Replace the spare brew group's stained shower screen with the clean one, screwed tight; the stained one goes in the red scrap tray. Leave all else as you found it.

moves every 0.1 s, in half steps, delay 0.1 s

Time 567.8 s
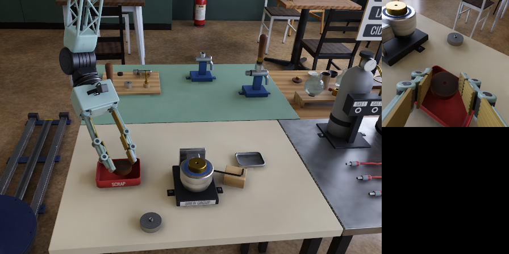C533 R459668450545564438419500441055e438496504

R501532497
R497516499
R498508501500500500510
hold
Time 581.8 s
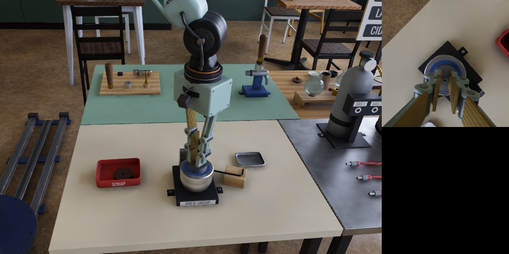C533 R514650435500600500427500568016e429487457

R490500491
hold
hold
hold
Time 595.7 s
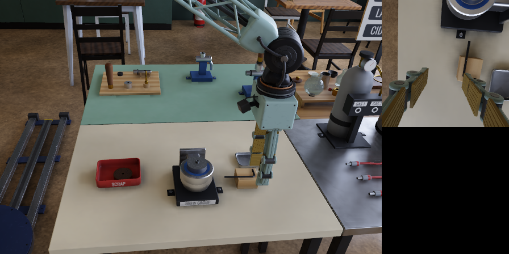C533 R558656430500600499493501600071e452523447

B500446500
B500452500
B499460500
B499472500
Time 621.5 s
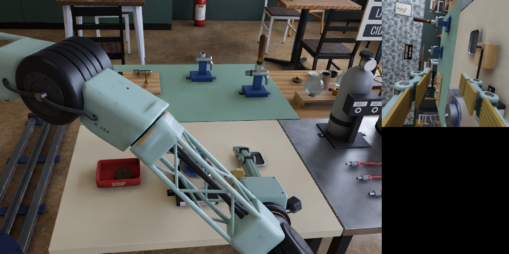C533 R543648426493520598501598480060e455569380

hold
hold
hold
hold
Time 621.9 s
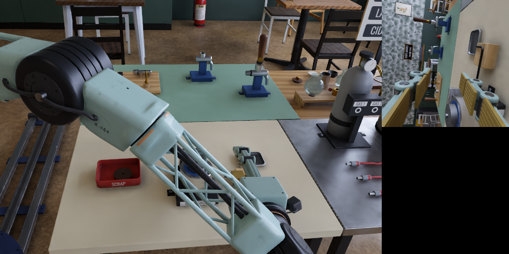C533 R543648426493520598501598480060e455569380

done
